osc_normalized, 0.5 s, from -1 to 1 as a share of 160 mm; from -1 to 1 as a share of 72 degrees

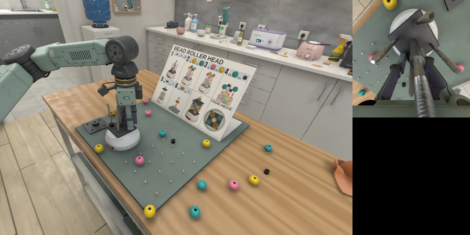R 628 -106 94, 0 0 -100, 72 70 0, 22. Base. Camera 300 -506 470, 69 44 -57, 57 -82 6

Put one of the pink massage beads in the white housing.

[0.000, 0.000, 0.071, 0.000, 0.000, 0.000, 0.53, 0.000, 0.000, 0.000]
